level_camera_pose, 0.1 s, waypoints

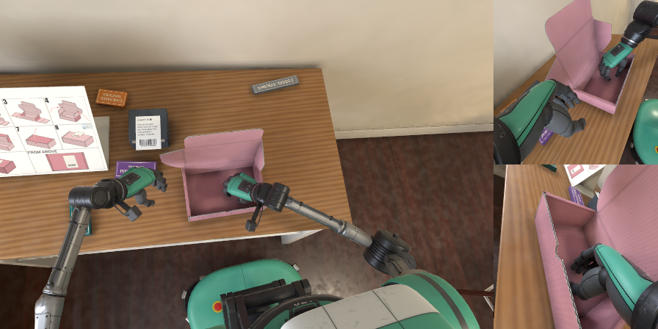R 100 1087 258, -1 100 1, -85 -1 53, 24, tips 14 27 124, 21 66 125, 4 66 125, -13 66 122, -28 69 109. L -129 945 222, 28 95 -16, -49 -1 -87, 31, tips 15 -24 124, 21 -70 126, 4 -70 125, -12 -70 122, -28 -72 109. Base. Camera 1105, 12 94 32, 99 -13 0
R525772314499600501415499553024t500500500i500500500m500500500r500500500l500500500 L468736306528595484451499413031t500500500i500500500m500500500r500500500l500500500 B500500500

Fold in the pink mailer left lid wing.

R525776314499600501415499553026t502498501m500499501 L466736313544589486468501405032t501499500m500499500
